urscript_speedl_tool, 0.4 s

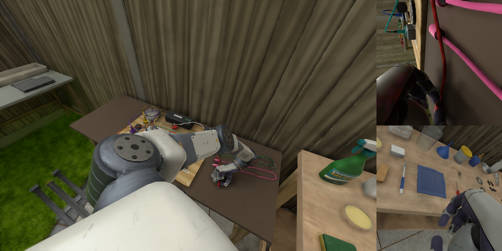R 538 356 -304, 0 100 0, 85 0 52, 6, tips 18 32 106, 18 62 108, 7 44 74, -10 40 66, -22 39 59. L 161 755 340, -31 67 -68, 91 0 -41, 2, tips 16 -34 106, 18 -58 108, 6 -45 64, -10 -43 56, -22 -42 51. Base. Head 58 43. Camera 1558, 0 69 73, 100 0 0

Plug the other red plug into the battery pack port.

speedl(in_tool([0.000, 0.000, 0.000, 0.00, 0.00, 0.00]), a=5) # right
rq_move(237) # right
set_thumb([0.000, 0.000, 0.000]) # right
set_index([0.000, 0.000, 0.000]) # right
set_middle([0.000, 0.000, 0.000]) # right
set_ring([0.000, 0.000, 0.000]) # right
set_little([0.000, 0.000, 0.000]) # right
speedl(in_tool([-0.037, 0.000, -0.032, 0.00, 0.00, 0.00]), a=5) # left
rq_move(254) # left
set_thumb([0.002, -0.010, -0.010]) # left
set_index([0.002, 0.008, -0.010]) # left
set_middle([0.000, 0.000, -0.004]) # left
set_ring([0.000, 0.000, 0.000]) # left
set_little([0.000, 0.000, 0.000]) # left
set_base([0.000, 0.000, 0.000])
set_head([0.00, 0.00])
